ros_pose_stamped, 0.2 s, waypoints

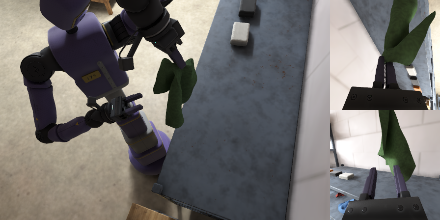R 303 90 1597, 30 87 39, 93 -35 8, 31. L 354 214 1770, 36 27 -89, -90 -16 -41, 2. Camera 644 88 2189, -42 10 -90, 43 90 -11
right_pose: {position: {x: 0.3033, y: 0.0898, z: 1.5969}, orientation: {x: -0.436, y: -0.341, z: -0.698, w: 0.455}}
right_gripper: {position: 0.0311}
left_pose: {position: {x: 0.3544, y: 0.2138, z: 1.7703}, orientation: {x: -0.759, y: 0.608, z: -0.057, w: 0.227}}
left_gripper: {position: 0.0022}

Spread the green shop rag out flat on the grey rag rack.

right_pose: {position: {x: 0.3020, y: 0.0935, z: 1.6030}, orientation: {x: -0.434, y: -0.339, z: -0.703, w: 0.450}}
right_gripper: {position: 0.0291}
left_pose: {position: {x: 0.3547, y: 0.2146, z: 1.7700}, orientation: {x: -0.764, y: 0.602, z: -0.055, w: 0.227}}
left_gripper: {position: 0.0000}
